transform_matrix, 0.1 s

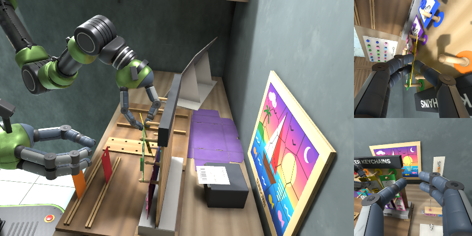R 481 -460 321, 100 -3 -8, -3 -100 0, 22, tips 0 -20 145, 12 19 147, -12 19 146. L 589 -285 268, 19 -49 -85, 98 9 17, 0, tips 0 8 145, 12 -7 147, -12 -7 147. Base. Camera 565 -845 614, 16 85 -50, 99 -13 9
right matrix: 0.082 -0.028 0.996 0.481 -0.004 -1.000 -0.028 -0.460 0.997 -0.002 -0.082 0.321; gripper: 0.022; thumb: 0.000 -0.020 0.145; index: 0.012 0.019 0.147; middle: -0.012 0.019 0.146
left matrix: 0.007 0.981 0.193 0.589 0.869 0.090 -0.486 -0.285 -0.494 0.171 -0.852 0.268; gripper: 0.000; thumb: 0.000 0.008 0.145; index: 0.012 -0.007 0.147; middle: -0.012 -0.007 0.147
base: 0.000 0.000 0.000

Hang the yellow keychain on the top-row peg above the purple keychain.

right matrix: 0.081 -0.028 0.996 0.481 -0.005 -1.000 -0.028 -0.460 0.997 -0.003 -0.082 0.321; thumb: 0.000 -0.020 0.146
left matrix: -0.059 0.987 0.148 0.595 0.865 0.125 -0.486 -0.285 -0.498 0.099 -0.861 0.267; thumb: 0.000 0.002 0.143; index: 0.012 -0.002 0.145; middle: -0.012 -0.002 0.145
